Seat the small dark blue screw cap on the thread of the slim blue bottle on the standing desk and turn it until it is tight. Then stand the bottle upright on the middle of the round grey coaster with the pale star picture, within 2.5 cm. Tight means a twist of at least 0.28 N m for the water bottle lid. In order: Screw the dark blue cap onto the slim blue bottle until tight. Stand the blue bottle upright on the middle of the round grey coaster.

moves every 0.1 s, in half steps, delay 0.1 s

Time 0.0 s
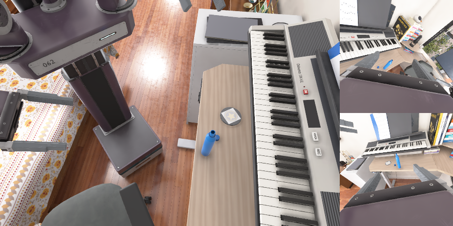C561 R436606302590541511512501401110e373521323 L520578368535543417421466449110e449505423

hold
R499502502 L499502502
R499510502e500512500 L499510502e500512500
R500522500e502522501 L500522500e500524500
R500532500e500534503 L500532500e498536499
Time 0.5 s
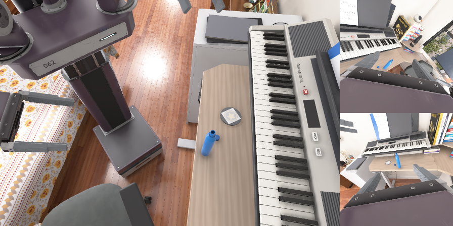C561 R436608302590541511512501401110e373522322 L519580368535543417421466449110e449506423

R500540500e500540500 L500540500e500540500
R502548501e499546494 L500550503e507542500
R502550501e500548493 L499552502e512542501
R499546502e501544496 L500546500e504542501
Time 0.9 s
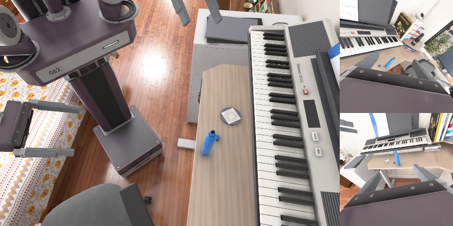C561 R436618302590541511512501401110e374530322 L519589368535543417421466449110e450514423

R499542502e500542500 L500540500e500542500
R499540502e500542500 L499540502e500542500
R499538502e500540503 L499538502e497542500
R500538500e500540503 L500538503e497542500
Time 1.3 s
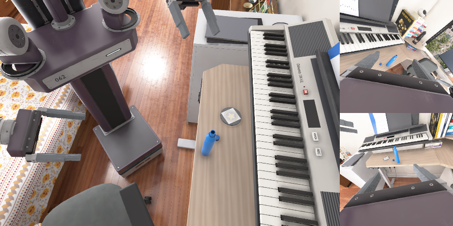C561 R436627302590541511512501401110e373540321 L519599368535543417421466449110e451523423

R500540500e500542500 L502540501e500542500
R500542500e501542498 L500542500e502542501
R499540502e499540502 L500540500e498542499
R499542502e500542500 L499542502e500542500
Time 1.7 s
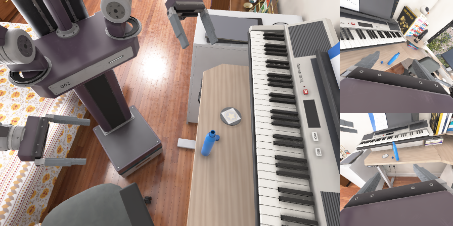C561 R436636302590541511512501401110e373549321 L520608368535543417421466449110e451532423

R499542502e500542500 L499542502e500542500
R500538500e502540501 L499540502e498542499
R500538500e500540503 L500538500e497542500
R500540503e500542500 L500540500e500542500
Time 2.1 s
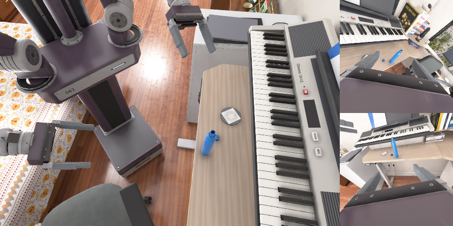C561 R436645302590541511512501401110e373558321 L519617368535543417421466449110e451541423

R499542502e500542500 L499542502e500542500
R500540500e500540500 L499540502e498542499
R500532500e501536506 L500532500e493542500
R500522500e500528510 L500522500e488536499
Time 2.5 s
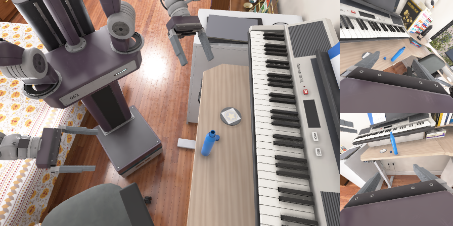C561 R436654302590541511512501401110e373567321 L519626368535543417421466449110e450550423

R499512502e500516507 L500510503e493520500
hold
hold
hold
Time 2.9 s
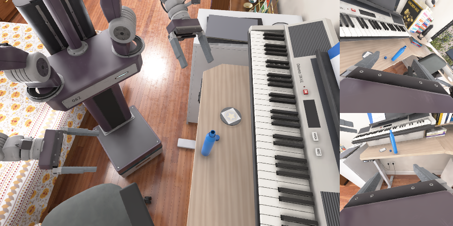C561 R436656302590541511512501401110e373571323 L520627368535543417421466449110e449555423

hold
R502500501500500500496 L498502499500502500493
R512500501499496502500 L500504490500506503500
R526502501497492500493 L502510480502514504487
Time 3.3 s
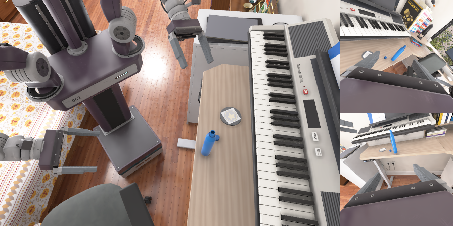C561 R436656302590542511512501401110e373571323 L519628368534543417421466450110e449555423

R545504503496486502500 L507518466504526508500
R565506502493482503496 L509526450507536510493
R585510504492480504500 L512536435513546509500
R600514505492478504497 L515544427518554506493
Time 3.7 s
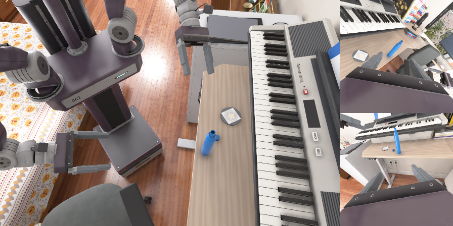C561 R447658303588544520523497403099e380572321 L521632359513549414414463466090e462556422

R611516503492478501500 L517554421524562500500
R618516503492480501496 L521564419529564494494
R623518504493486500500 L525570424536562484500
R624520505494490498497 L529574432541556477493
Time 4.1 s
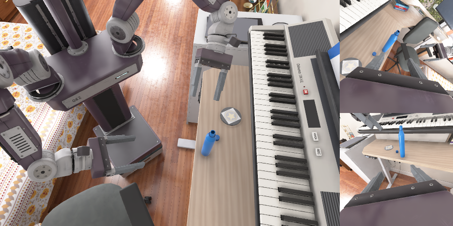C561 R472661304582547532539493408092e395579319 L525645342476565428406467501077e486567411

R622522508497494498500 L533578440548546470500
R619526509498500499496 L536580450552538466493
R611528510503504500500 L538578463550528462500
R600530512506508499497 L537574475547518462494
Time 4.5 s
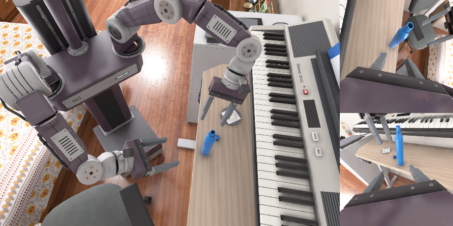C561 R499667306581548535543492410085e411591319 L533663330473590466405481525063e498586391

R582530512507510500500 L535560486540508465500
R565528512506510502496 L529548494533502467493
R545522510506510502500 L520534500525500476500
R527516507506510502500 L512522501517498483500
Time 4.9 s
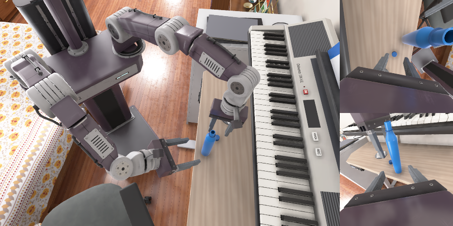C561 R516674309582547533539498408078e421603321 L540675327494600495404496527050e498603376

R510508503
R502500501
hold
hold
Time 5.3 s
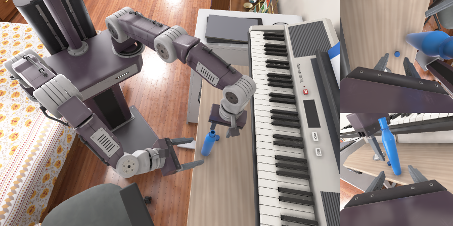C561 R519675309582547531536500407078e424605322 L542677327500600500404500526050e497609373

hold
hold
R496498502 L495500504
R494498501 L494498505
L494498505
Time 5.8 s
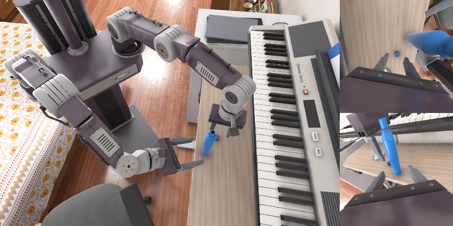C561 R519675309582547531535500407078e424605322 L541678327500600500404500526050e497608373

hold
L496498502
hold
R504500505500500500493 L494510501
R517506510 L493532500
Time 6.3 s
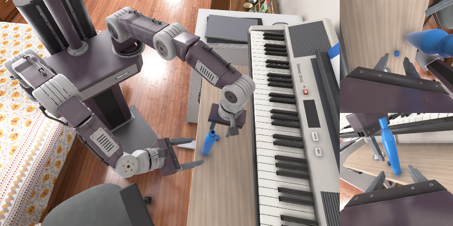C561 R519675309582547531535500406078e424605322 L541677328500600500404500526050e496607373

R533512516501500498486 L493548500500500500493
R545512520 L496554499
R549508520500500500493 L497544500498500499486
R542502517 L496524502
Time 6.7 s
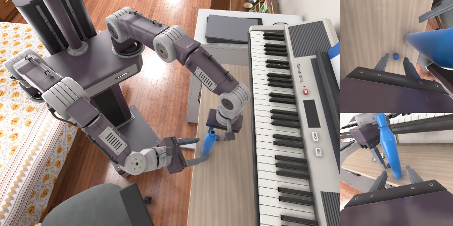C561 R525678312582547532536500407064e427611324 L540687327499600500404499526043e497609373

R527498514498502499493 L496506502
R513496507
R503496502
hold
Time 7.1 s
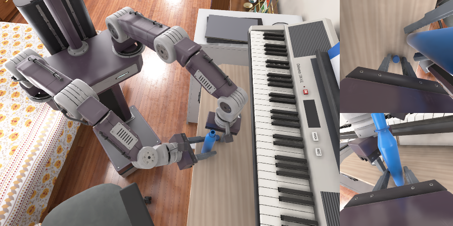C561 R532678315582547531535500407050e430616326 L540690327500600500404500526036e497609373

hold
R497498500500500500460 L497498500501502498464
R496498502500500500460
R496498502500500500490 L496498502500500500500
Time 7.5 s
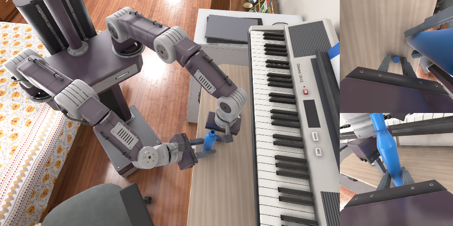C561 R533678315582547531535500406033e430616326 L541690327500600500404500527036e497609372

R496498502500500500490
R497498500500500500490
hold
hold
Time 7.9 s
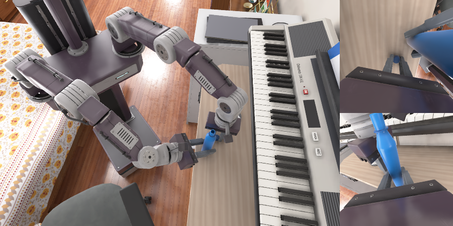C561 R533678315582547531535500406032e430616326 L541690327500600500404500527021e497609372

hold
L496488502
L496478502
L496466502
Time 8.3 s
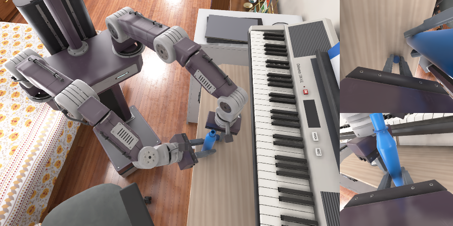C561 R533678315582547531535500406032e430616326 L541689327500600500404500527021e497609372

L496456502
L498442503500498500500
L497432505500496500500
L497422505502494501500
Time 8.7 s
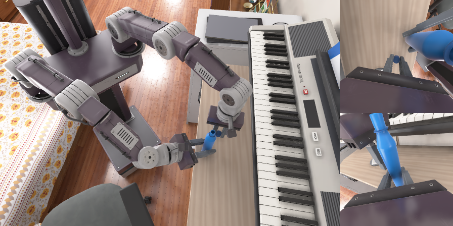C561 R533678315582547531535500406032e430616326 L541679327500600499403500526021e496606373

L495414507502494501500
L493418510500494500500e505522496
L490450510e502510497
L491484509
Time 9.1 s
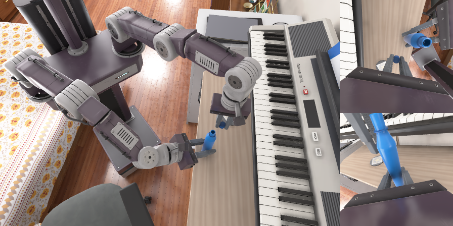C561 R533678315582547531535500406032e430616326 L541661328501600499402501522021e497607373

hold
hold
hold
L494488515e490444515
L490478527
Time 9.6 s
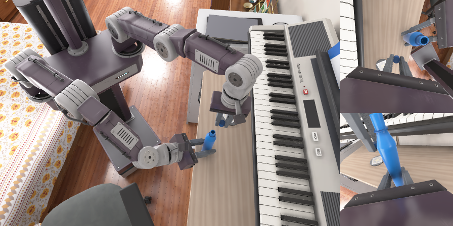C561 R533678315582547531535500406032e430616326 L540661328500600500402500522021e497608373

R495488507 L489458546500496497500
R499476512 L490436562496494495500
R507464532 L492422573495492494500
R514462559 L494416574495488494500
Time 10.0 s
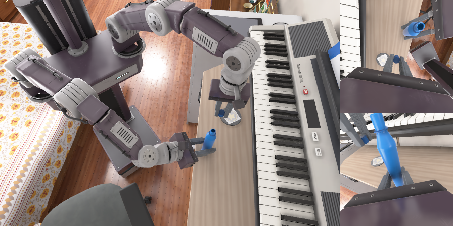C561 R533676315582547531535500406032e430614327 L540653337502600498402502519021e491586382

R521468581 L498416572496486492500
R526480595 L503420571494484491500
R527490600 L507444559493484490500
R527496600 L504478542494486491500
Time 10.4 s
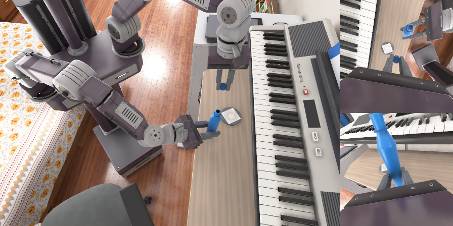C561 R538670331582547531535500406032e433605336 L540635352509599493401510509021e483570396

R526498595 L501500523497490493500
R525500589 L499506509
R519502573 L498506503500498500500
R512502553 L497502500
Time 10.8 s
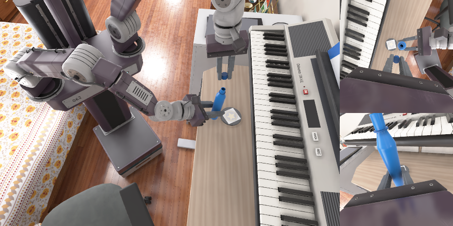C561 R544670352582548531535500406032e437603347 L541633358515598491401515502021e478565401

R505500531
R499498512
hold
hold
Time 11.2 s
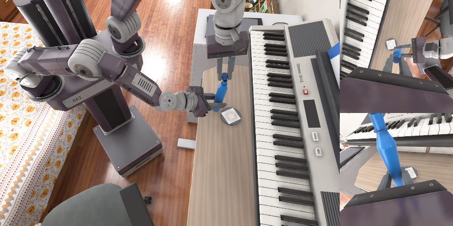C561 R546671360582548531535500406032e438603351 L541634358514599491401515501021e479565401

hold
hold
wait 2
L497496500
hold
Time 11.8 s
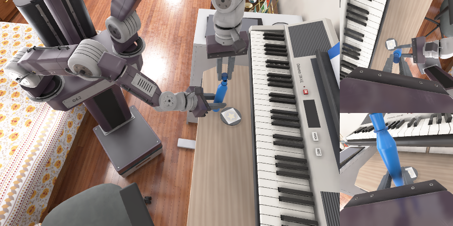C561 R546671359582547531535500406032e438603351 L541634358514599491401514501021e479565401

hold
hold
L498502499
L498506499
L498508499
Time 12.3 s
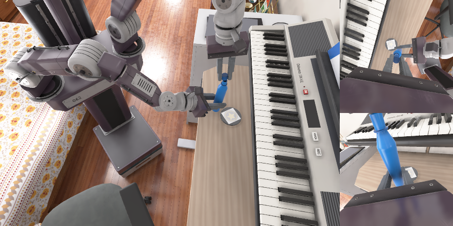C561 R546671359582547531535500406032e438603351 L541634358514599491401514501021e479566401

L498506499
L498504499
L498502499
L501500498
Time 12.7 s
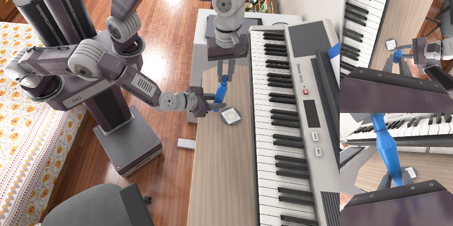C561 R546671359582547531535500406032e438603351 L542636358514599491401514501021e479566401

hold
L498500499
L498502499504500505500
L497504500509500511500
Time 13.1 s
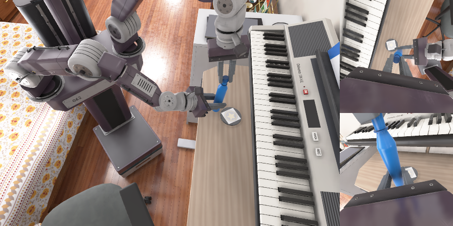C561 R546671359582547531535500406032e438603351 L542636358514599491401514501021e480566400

L497508500511500515500
L497508500512500518500
L496506502510500514500
L496506502
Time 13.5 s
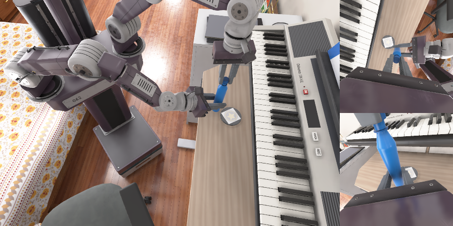C561 R546671359582548531535500406032e438603351 L543638357502600499400502502021e488573395

L494504501502500501500
hold
R496494502
L497500500
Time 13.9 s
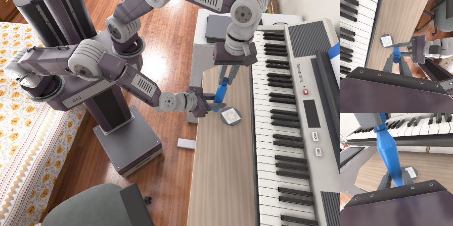C561 R546671359582547531535500406032e438603351 L542639358500600500400500502021e490576394

hold
L497502500500516500500
L496502499500538500500
L496502499500564500500
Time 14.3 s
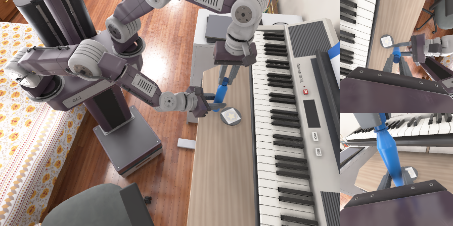C561 R546671359582547531535500406032e438603351 L542639358500600500401500510021e490576394

L496502499500588500500
L496502499500600500500
L496502499500604500500
L494502501500606500500
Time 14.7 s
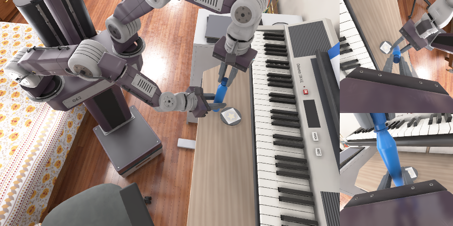C561 R546671359583547531535500406032e438603351 L542639358500600501427500568021e490576394

L494502501500606500500
R494496501500500500500 L494502501500604500500
L496502499500604500500
L497502500500604500500
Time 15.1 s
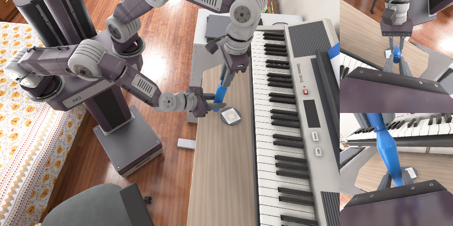C561 R546671359583547531535500406032e438603351 L542639358501600500495500600021e489575394

L497502500500604500500
L497500500500606500500
L497500500500606500500
L497502500500604500500
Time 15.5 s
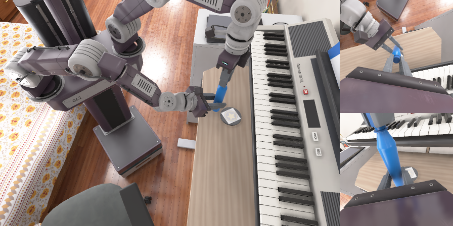C561 R546671359583547531535500406032e438603351 L542639358500600500567500575021e489576394

L496502502500604500500
R497496500 L496500502501604498500
L496500502501604498500
L496500499500606500500
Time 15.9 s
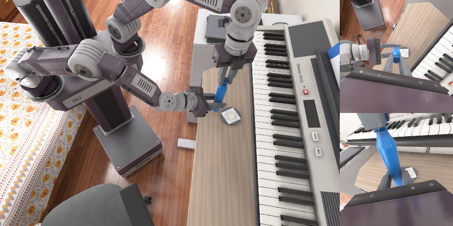C561 R546671360583547531535500406032e438603351 L542639358500600500600500508021e489576394

L497502500500606500500
L497502500500604500500
L496500502500604500500
L496502502500594500500
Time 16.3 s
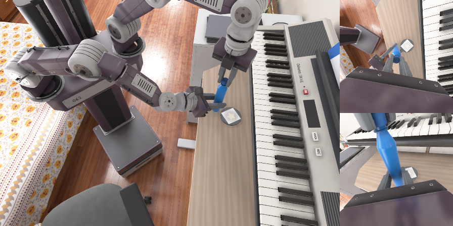C561 R546671359582547531535500406032e438603351 L542639358500600500577500436021e490576394

L496502502498574499500
L497500500498554499500
L497500500500542500500
L497502500500536500500
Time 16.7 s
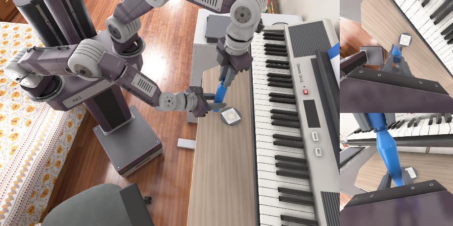C561 R546671359583547531535500406032e438603351 L542639358500600500536500407021e489575394

L497502500500532500500
L496502502500532500500
L496502502500534500500
L496502502500526500500
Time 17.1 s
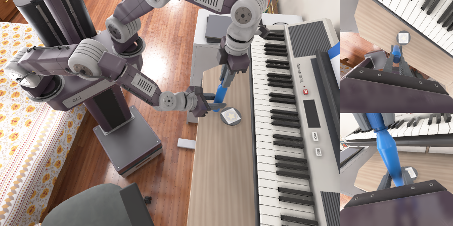C561 R546671359583547530534500406032e438603351 L542639358500600500514500401021e490576394

L497502500500514500500
hold
hold
L494502501501504498520
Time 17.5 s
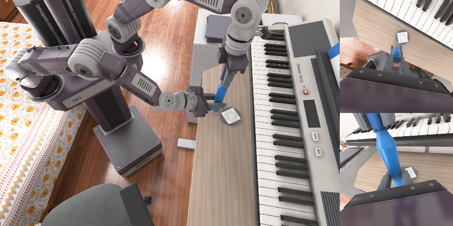C561 R547671359583547530534500406032e438603351 L542639358500600500507500400021e490576394

hold
L494500501500504500500
L497496500
L497496500500502500520
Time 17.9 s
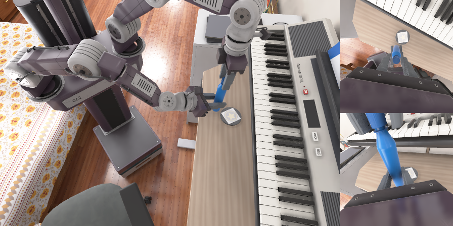C561 R546671359583547531535500407032e438603351 L542640358500600500505500400041e489576394

L496486502
L492466504
L478448514
L460438525
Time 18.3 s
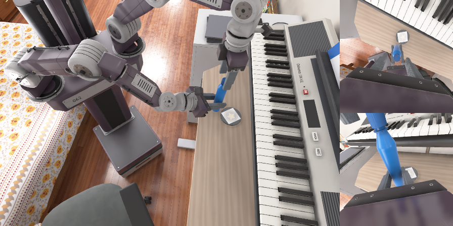C561 R546671359583547531535500406032e438603351 L541635358500600500505500400061e489575394

L442446537
L430462546
L431478544
L443490538
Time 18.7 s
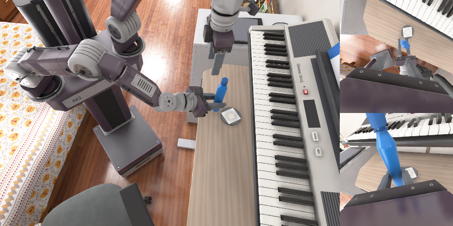C561 R546671360583547531536500407032e438603351 L530625366501600500505500400061e479565401

L464496523
L483500510
R519500491500510500500
R549502476500524500500
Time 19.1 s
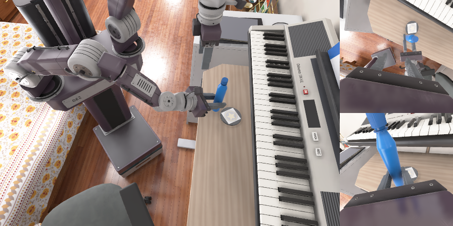C561 R547671359583547531535500406032e438603351 L524625370500600500505500400061e471561407

R566506473500532500500 L497498500
R565512478498534499500
R554512482498530499500
R533504489500518497500
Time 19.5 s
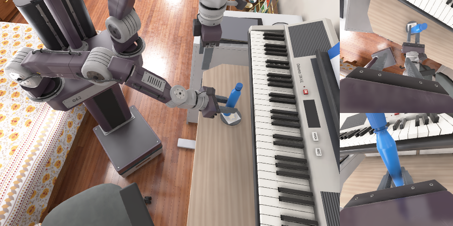C561 R560674354587548513514500401032e442614355 L524625370500600500505500400061e471561406

R515496493501510496500
R502496497500504497500
hold
hold
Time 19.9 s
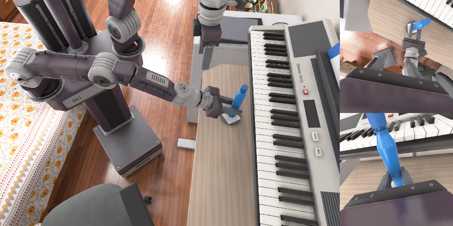C561 R563674353588547507508500400032e443621357 L524625370500600501505501400061e471561406

hold
R497500500
R497506500
R496508502
R496508502
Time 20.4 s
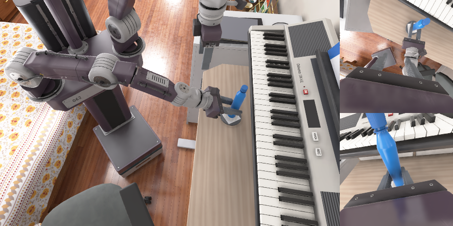C561 R563675353588547507508500400032e443622357 L524625370500600500505500400061e471561406

R496508502
R496508499
R496506499
R494498501
